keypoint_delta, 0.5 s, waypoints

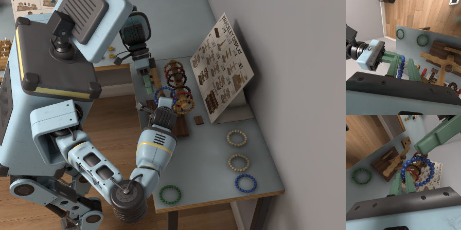R -17 1227 1156, 0 57 82, 15 -81 57, 11. L -68 1179 1197, 26 79 -56, 0 58 82, 25. Base. Camera 1481, 1 74 67, 100 -1 0

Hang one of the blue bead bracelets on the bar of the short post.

R500500500501496503500505497 L521515494 B500500500
